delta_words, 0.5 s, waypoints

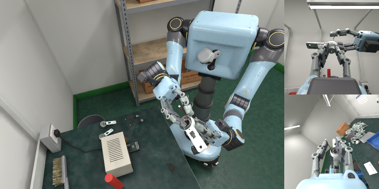R 81 351 266, 27 -10 -96, -66 71 -26, 26. L 104 395 269, -72 -67 -18, -29 6 96, 19. Camera 942, -5 70 71, 100 8 0

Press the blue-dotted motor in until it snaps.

R left 15 up 15 away 4 tipaway 2 ccw 3 tipright 1 close 2 L left 4 up 7 away 5 tipnear 1 tipright 1 close 9
